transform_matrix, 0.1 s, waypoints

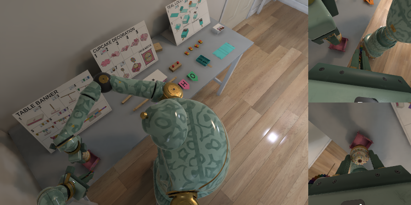R 548 -29 144, -1 0 -100, 15 -99 0, 55. L 493 79 186, -35 -50 -79, -81 58 0, 6. Base. Camera 217 258 1096, -4 -51 -86, -100 7 0
right matrix: 0.988 0.152 -0.008 0.548 0.152 -0.988 0.003 -0.029 -0.008 -0.004 -1.000 0.144; gripper: 0.055
left matrix: -0.461 -0.814 -0.354 0.493 -0.641 0.581 -0.502 0.079 0.614 -0.005 -0.790 0.186; gripper: 0.006
base: 0.000 0.000 0.000

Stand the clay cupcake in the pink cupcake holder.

right matrix: 0.988 0.152 -0.010 0.552 0.152 -0.988 0.002 -0.035 -0.009 -0.004 -1.000 0.081; gripper: 0.047
left matrix: -0.453 -0.822 -0.346 0.493 -0.647 0.570 -0.507 0.079 0.614 -0.006 -0.789 0.186; gripper: 0.004
base: 0.000 0.000 0.001
